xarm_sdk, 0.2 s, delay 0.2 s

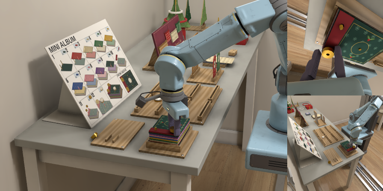R 382 364 67, -1 1 -100, 61 -79 -1, 33. Camera 28 1584 683, 32 -87 -38, -94 -33 -2
arm.set_servo_cartesian([382.2, 363.9, 67.4, -179.5, 0.1, 37.4])
arm.set_gripper_position(389)

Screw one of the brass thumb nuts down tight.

arm.set_servo_cartesian([387.8, 374.6, 68.2, -179.8, -0.3, 87.4])
